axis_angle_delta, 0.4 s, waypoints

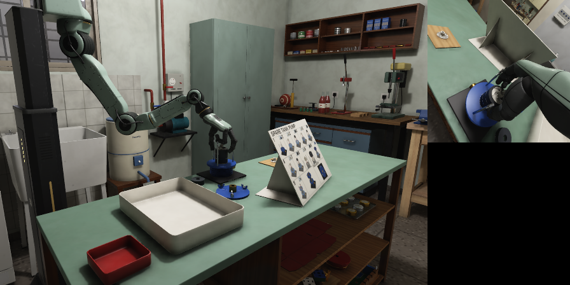R 528 -473 140, 0 0 -100, 42 -91 0, 69, tips 19 12 149, 30 100 150, 8 101 150, -13 48 80. Base. Camera -359 -1410 457, 65 73 -22, 75 -67 0

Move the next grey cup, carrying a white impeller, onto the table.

position: 0.0 0.0 -0.4; rotation: -0.69 -0.72 -0.09 0.2; gripper: 6.2; thumb: 0.0 0.5 0.0; index: 0.0 -0.4 0.0; middle: 0.0 -0.4 0.0; ring: 0.0 0.0 -0.1
base: 0.0 0.0 0.0
